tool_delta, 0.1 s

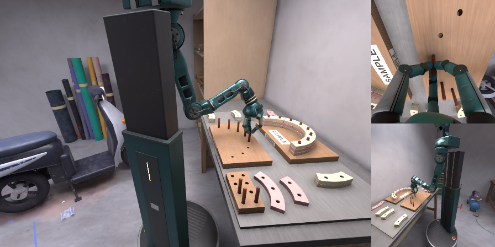R 323 463 846, 0 100 0, -85 0 53, 6, tips 0 -10 151, 10 6 151, -10 6 151. Base. Camera 573, -2 43 90, 100 5 0

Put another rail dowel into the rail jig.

R500500506500500500498t500516491i479488485m521488485 B500500500
